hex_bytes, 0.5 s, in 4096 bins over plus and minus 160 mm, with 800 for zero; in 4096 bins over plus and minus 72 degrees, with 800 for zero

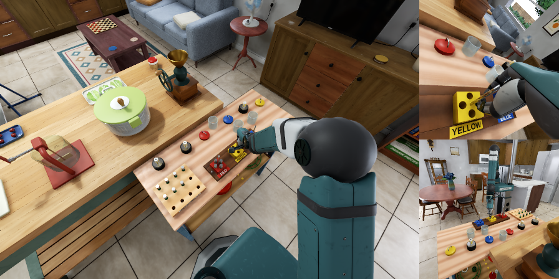R 143 732 447, -3 100 4, -4 -4 100, 8, tips 16 31 124, 16 63 125, 7 45 63. Base. Head 50 57. Camera 805, 0 84 54, 100 0 0

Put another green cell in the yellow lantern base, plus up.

86F7FE3C47FC8117FEE757F27FA7FF7F68148008017F285F800800800800800
